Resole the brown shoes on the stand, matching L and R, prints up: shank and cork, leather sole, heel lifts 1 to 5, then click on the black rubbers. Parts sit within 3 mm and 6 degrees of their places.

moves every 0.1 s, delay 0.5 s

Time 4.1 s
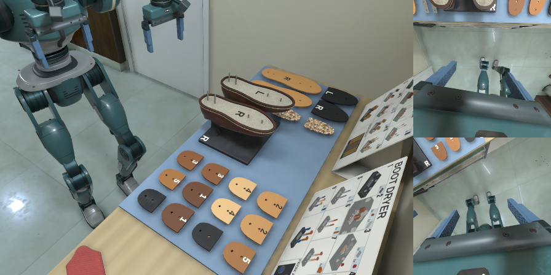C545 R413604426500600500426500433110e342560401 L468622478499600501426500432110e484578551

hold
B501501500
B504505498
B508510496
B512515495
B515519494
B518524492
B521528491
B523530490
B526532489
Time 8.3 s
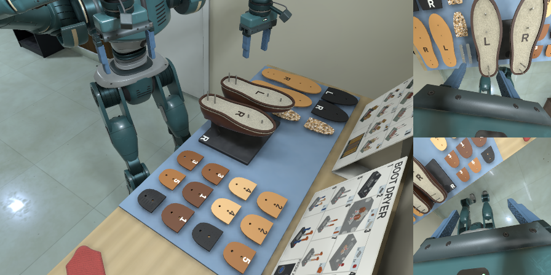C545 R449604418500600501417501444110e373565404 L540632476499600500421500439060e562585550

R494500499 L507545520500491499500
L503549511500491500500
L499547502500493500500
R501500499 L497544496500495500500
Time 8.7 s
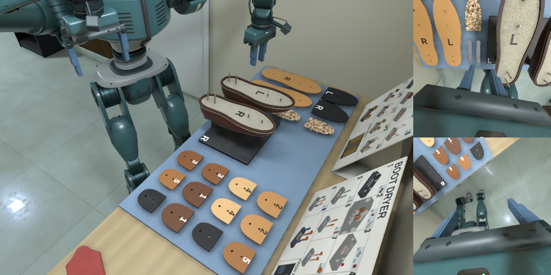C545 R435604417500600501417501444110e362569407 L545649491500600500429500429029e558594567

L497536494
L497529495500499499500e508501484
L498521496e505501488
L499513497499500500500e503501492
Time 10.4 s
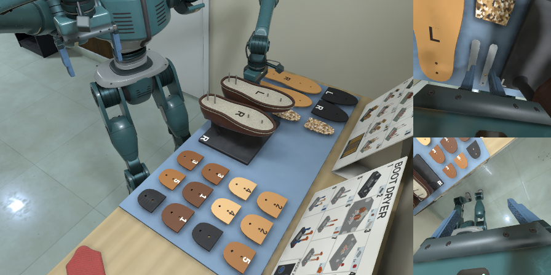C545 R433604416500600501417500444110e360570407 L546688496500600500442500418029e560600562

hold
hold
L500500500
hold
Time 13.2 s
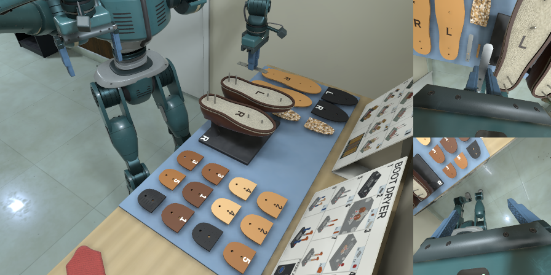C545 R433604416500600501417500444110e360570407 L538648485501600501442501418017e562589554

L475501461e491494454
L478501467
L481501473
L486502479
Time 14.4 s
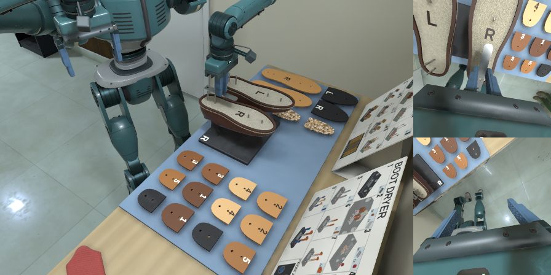C545 R433604416500600501417500444110e360570407 L511647446500600501442501418017e555584505

hold
L500505500500501501500
L500511500
L501513500
L501513500
L500513500
L500513500
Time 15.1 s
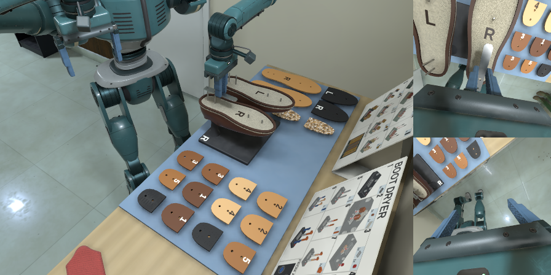C545 R433604416500600501417500444110e360570407 L511648446500600501442501418017e556584506

L500512500
L500510500
L500507500
L500504500
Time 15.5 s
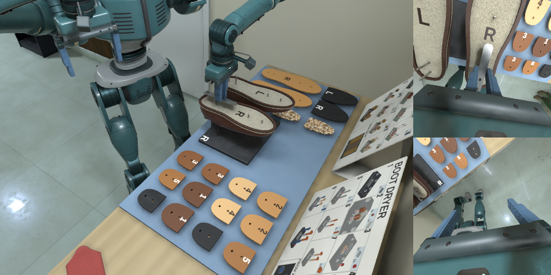C545 R433604416500600501417500444110e360570407 L511653446499600501442500419017e556587505

hold
hold
hold
hold
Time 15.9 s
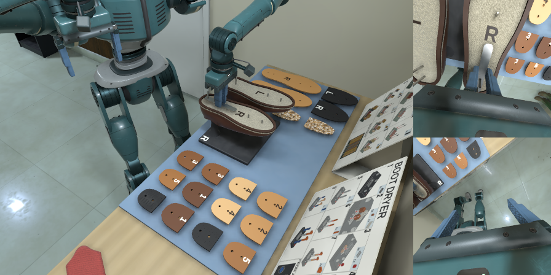C545 R433604416500600501417500444110e360570407 L511658446500600501442500419017e556590505

hold
L500500500500500500513
hold
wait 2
L500495501
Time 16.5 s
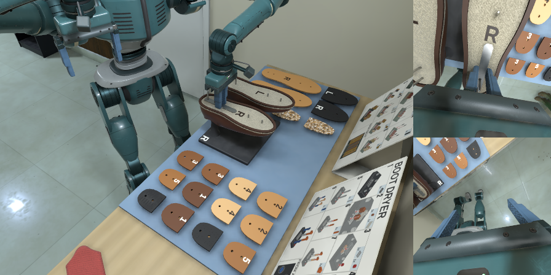C545 R433604416500600501417500444110e360570407 L511659446500600501442500419017e556590505

L501485502
L505476508
L512473519
L520476530e511487538
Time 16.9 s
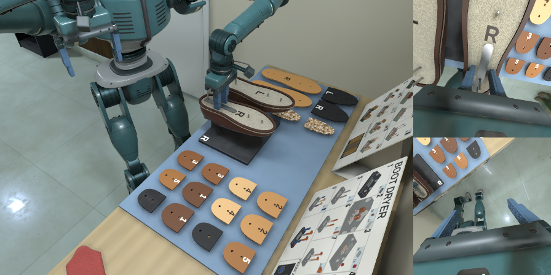C545 R433604416500600501417500444110e360570407 L511659446500600501442500419030e556590505

L526482538
L528489543
L529494545
L530498544
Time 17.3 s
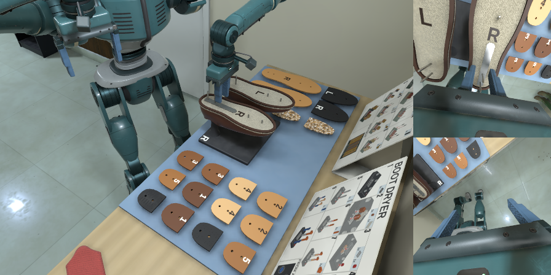C545 R432604416500600501417500444110e360570407 L514650450500600500442500419030e558586510

L530501544
L529507544
L528513543
L526521540
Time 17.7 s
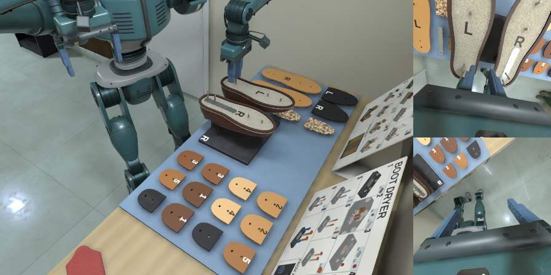C545 R433604416500600501417500444110e360570407 L526644467499600500442500419030e563585533

L524530535
L520538528
L515545522
L510547514
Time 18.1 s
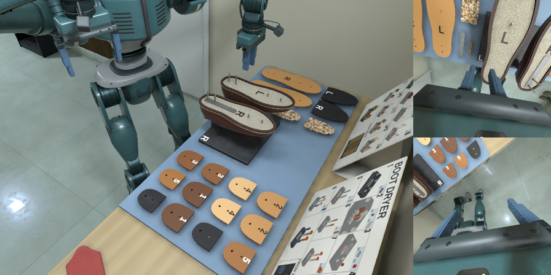C545 R433604416500600501417500444110e360570407 L539647486499600500442499419030e561591559

L506546508
L503541504
L501534501
L500526499e505502491
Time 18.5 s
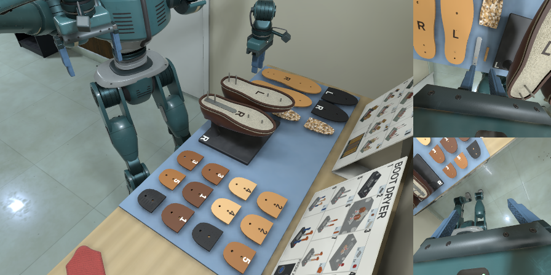C545 R433604416500600501417500444110e360570407 L548663499499600500442500419030e555596573

L500518499e505499493
L500511500
L500505500
L500502500
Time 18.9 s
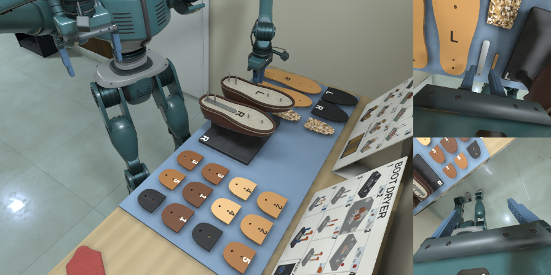C545 R433604416500600501417500444110e360570407 L550681501499600500442500419030e556599571

L500501500
hold
L500500500
hold
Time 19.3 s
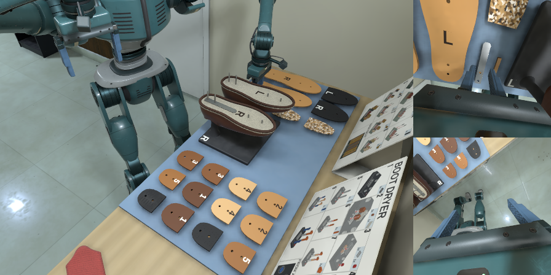C545 R433604416500600501417500444110e360570407 L550687501499600500442500419030e557599569

hold
L500506500
L500513500
L500514500
L499512500
L499510500
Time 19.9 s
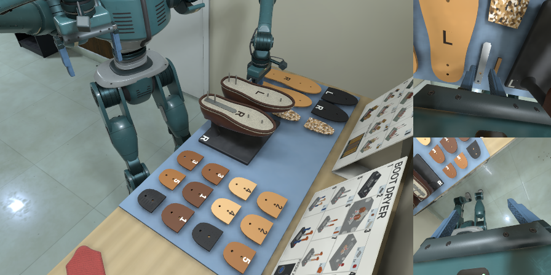C545 R433604416500600501417500444110e360570407 L550687501499600500442500419030e557599569

L500508500
hold
hold
hold
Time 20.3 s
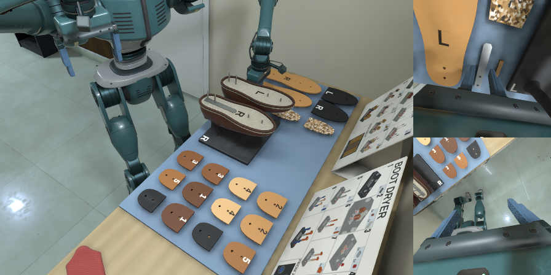C545 R433604416500600501417500444110e360570407 L550692501499600500442500419030e558600566

L500500500499499500483
hold
L500500500500500500500
hold
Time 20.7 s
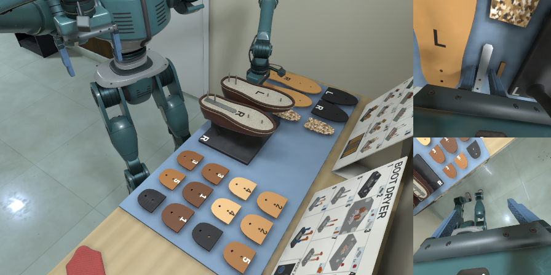C545 R433604416500600501417500444110e360570407 L550694501499600500442500419030e559600565

hold
hold
L500494500
L500484500
L499472500
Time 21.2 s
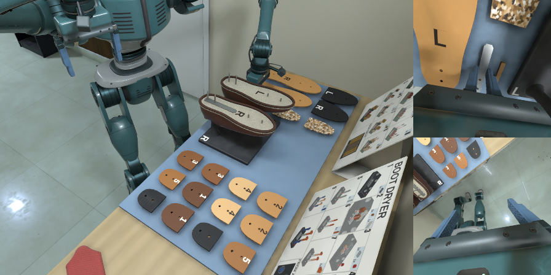C545 R433604416500600501417500444110e360570407 L550694501500600500442500418017e558600565

L498460498
L496452495
L494450492
L491450487
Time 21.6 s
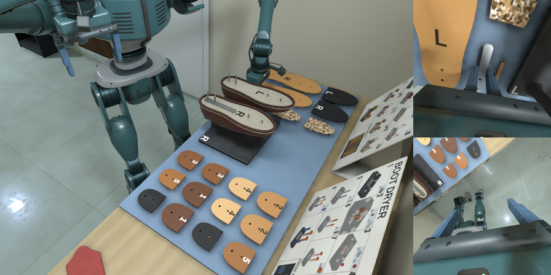C545 R433604416500600501417500444110e360570407 L550691501500600500442500418017e558600567

L487452481
L483458474500500500500e511488475
L479464468e514485465
L478472466e513483459
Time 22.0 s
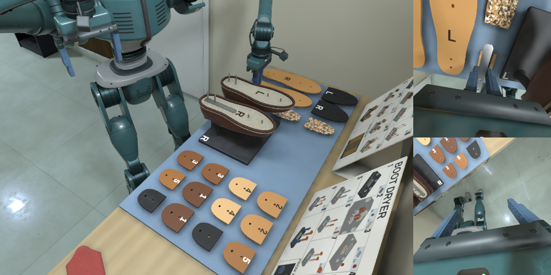C545 R433604416500600501417500444110e360570407 L548672499500600499442499418017e556597572

L478478467500500500500
L481485471
L484490475
L488496482
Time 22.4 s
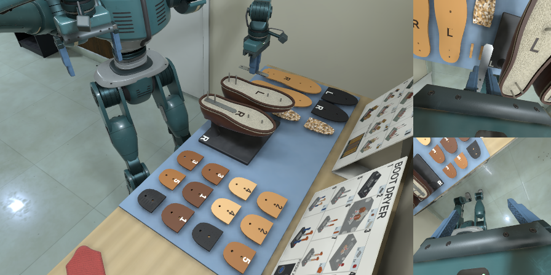C545 R433604416500600501417500444110e360570407 L541653489500600499442500418017e560592562

L493502488
L497506494
L499505498
L500502500
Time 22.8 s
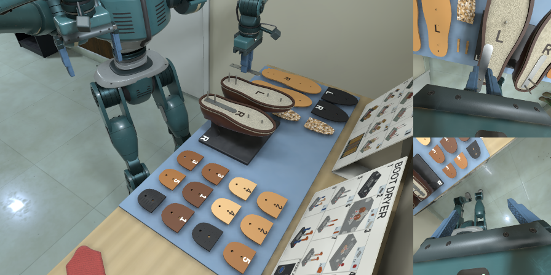C545 R433604416500600501417500444110e360570407 L532646476500600500442500418017e563587545

hold
hold
hold
hold
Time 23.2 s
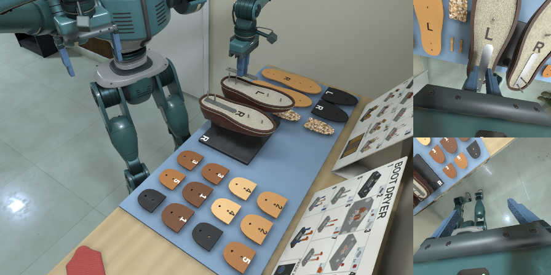C545 R433604416500600501417500444110e360570407 L530647473500600500442500418017e563587541

hold
L500506500
L500511500501500500500
L500513499
L500513499
L500514500
L500513500
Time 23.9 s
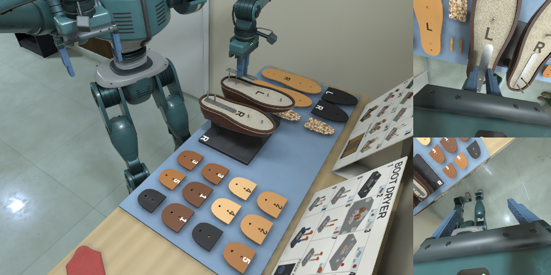C545 R433604416500600501417500444110e360570407 L530648473500600500442500418017e563587541

L500512500
L500510500
L500507500
L500504500
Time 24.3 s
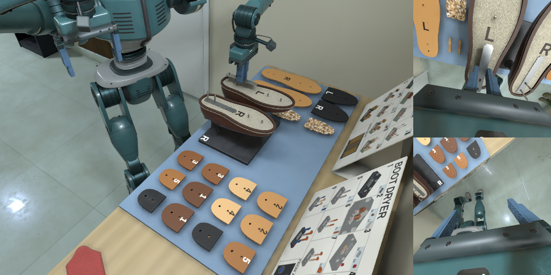C545 R433604416500600501417500444110e360570407 L530654473500600501442501418017e563590539

hold
hold
hold
hold
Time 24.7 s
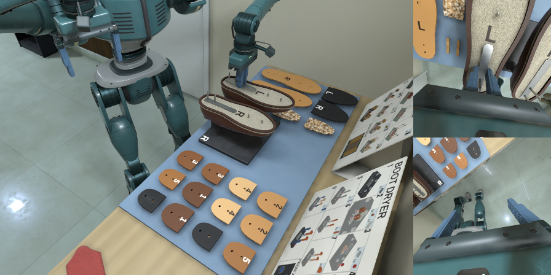C545 R433604416500600501417500444110e360570407 L530659473500600500442500418017e564591539

hold
L500500500500500500513
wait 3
L500495500
L501486500e499491501
L508479499
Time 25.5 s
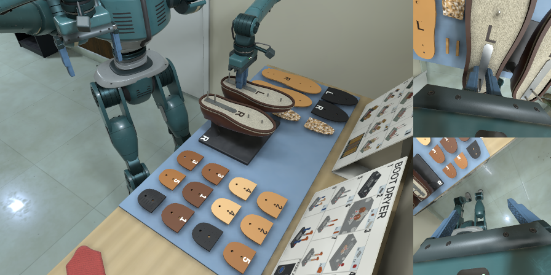C545 R433604416500600501417500444110e360570407 L530659473500600500442500418022e564591539

L519478497
L531483495
L542490494
L548497493
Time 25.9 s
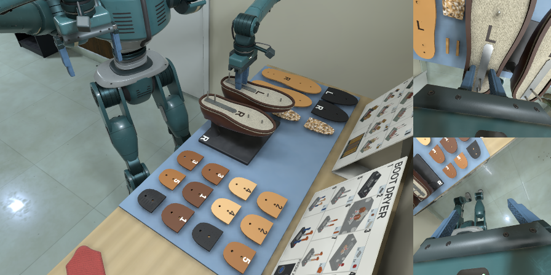C545 R433604416500600501417500444110e360570407 L530657473500600501442500418030e563590539

L550503492
L551507492
L550509492
L549512492
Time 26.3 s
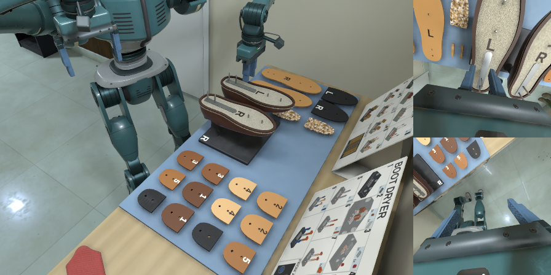C545 R433604416500600501417500444110e360570407 L540649471500600500442500418030e563588543

L548514492
L547518493e501505482
L545522492e500506480
L541528493e500511477
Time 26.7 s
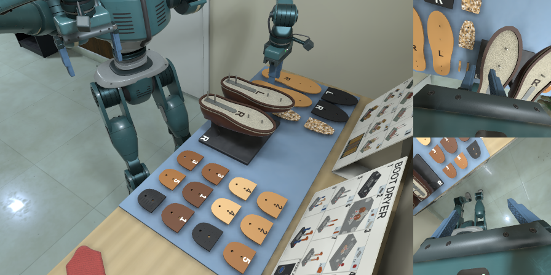C545 R433604416500600501417500444110e360570407 L562651467499600500442500418030e563590541

L536535493e499515476
L528538494e497516477
L521538496
L513535497
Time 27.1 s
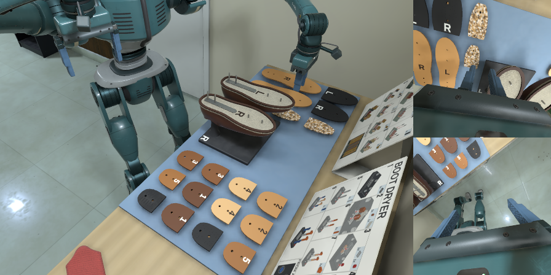C545 R433604416500600501417500444110e360570407 L583658463500600500442500418030e563592534

L506530498
L503523499
L501516499499500500500
L500511499
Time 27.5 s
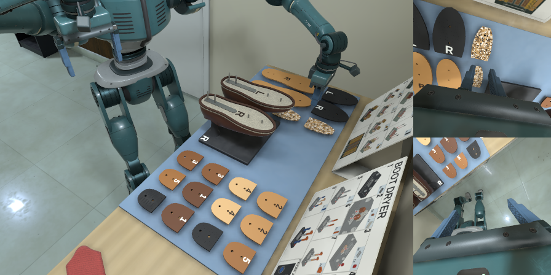C545 R433604416500600501417500444110e360570407 L597672461500600500442500418030e562599524

L500506500
hold
hold
L500500500
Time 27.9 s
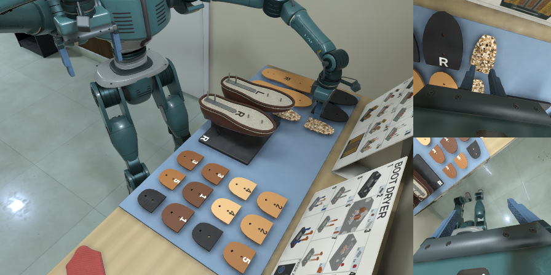C545 R433604416500600501417500444110e360570407 L600684460500600500442500418030e561605520

hold
hold
hold
L500500500500500500540
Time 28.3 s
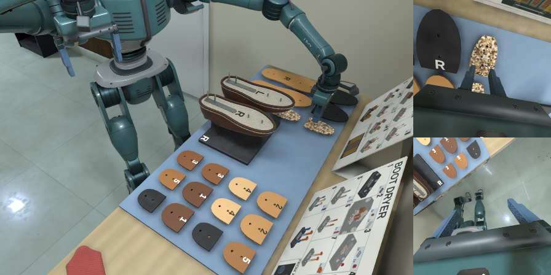C545 R433604416500600501417500444110e360570407 L600686460500600499442500418030e561606519

L500500500500500500540
L500500500500500500539
hold
hold
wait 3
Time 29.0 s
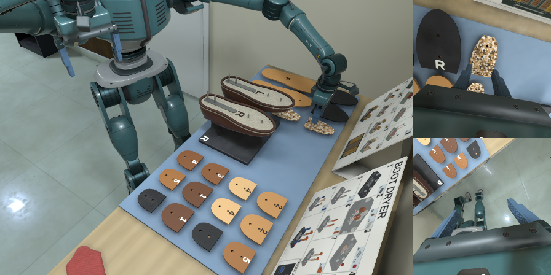C545 R433604416500600501417500444110e360570407 L600686460500600499442500418053e561606519

L500504500
L501510499501500500500
L501514499
L500514499
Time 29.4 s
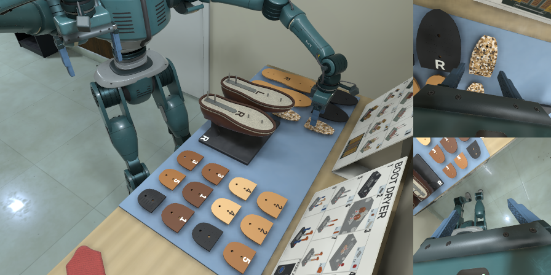C545 R433604416500600501417500444110e360570407 L600686460500600499442500418074e561606519

L500512500
L500509500
L500506499
hold
L500500500
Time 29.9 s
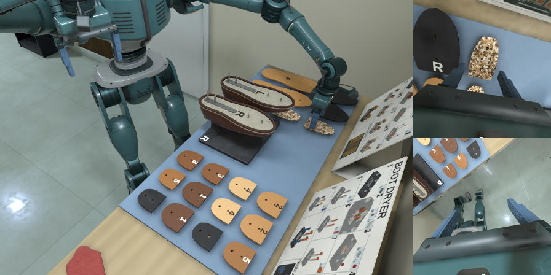C545 R433604416500600501417500444110e360570407 L600691460500600500442500418074e559609517

hold
hold
hold
L500500500500500500486
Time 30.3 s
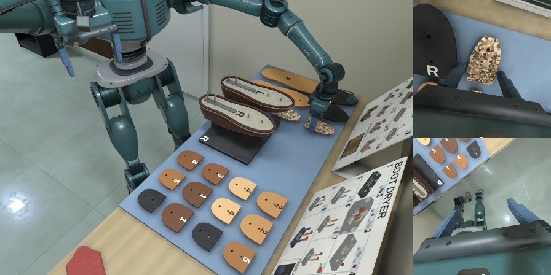C545 R433604416500600501417500444110e360570407 L600694460500600500442500418074e559611515

hold
hold
hold
hold
hold
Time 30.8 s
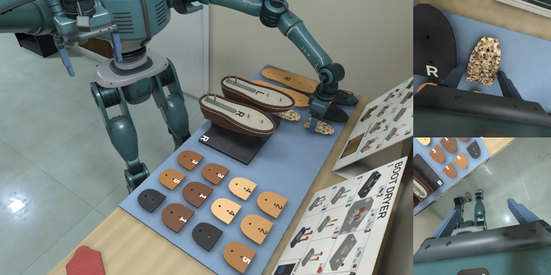C545 R433604416500600501417500444110e360570407 L600694460500600500442500418074e559611516

L500494500
L500484500
L500472500
L499461500
L495453498
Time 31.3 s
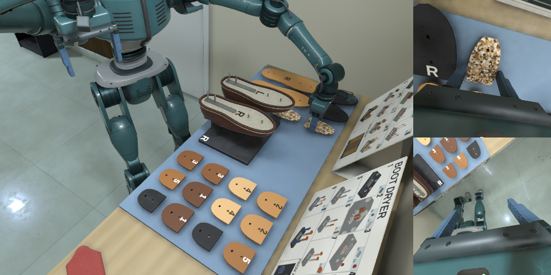C545 R433604416500600501417500444110e360570407 L600694460500600500442500418065e559611516

L490450496
L483452493
L476456490
L468462486e500480503
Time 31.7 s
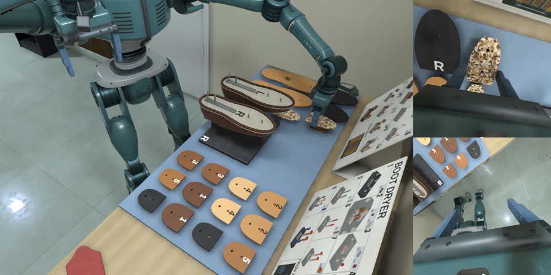C545 R433604416500600501417500444110e360570407 L600683459500600500442500418065e561604520

L461470482e499483498
L456479480e498487496
L454488479
L453494479
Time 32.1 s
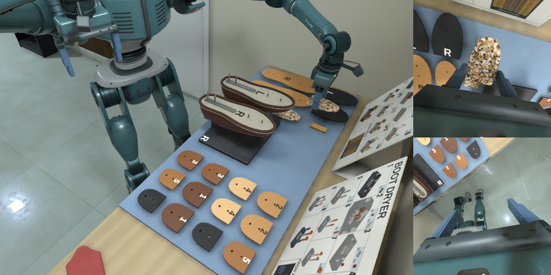C545 R433604416500600501417500444110e360570407 L593662457500600500442500418065e562595525

L452497478
L451499477
L452501478
L454501479
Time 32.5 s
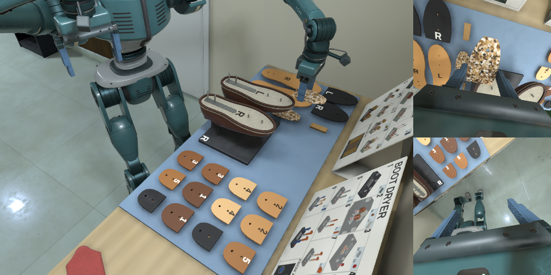C545 R433604416500600501417500444110e360570407 L574652449500600500442501418065e562589522

L458501481499500500500e492496478
L463501483e492497480
L469501486e492498481
L477502490
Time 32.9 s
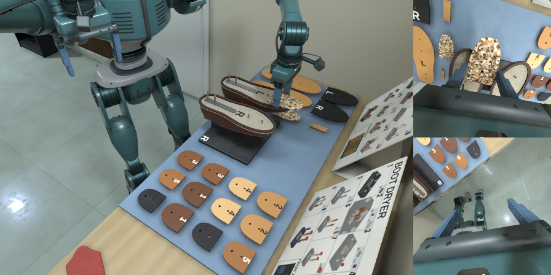C545 R433604416500600501417500444110e360570407 L553652440500600501442501418065e559588514

L485503493
L492504496
L497503499
L500502500
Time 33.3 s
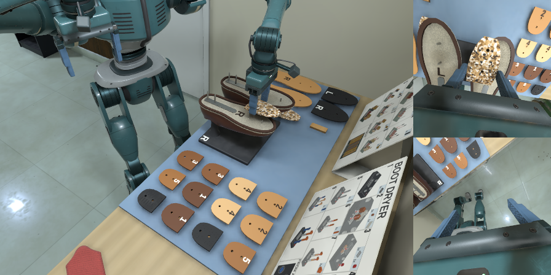C545 R432604416500600501417500444110e360570407 L536652433500600500442500418065e556587505

hold
hold
hold
hold
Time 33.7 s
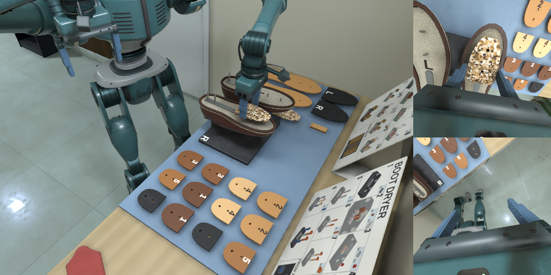C545 R433604416500600501417500444110e360570407 L532653431500600500442500418065e554587502

hold
L500505500
L500509500501500500500
L500510500
L500508500
L500505500
L500503500
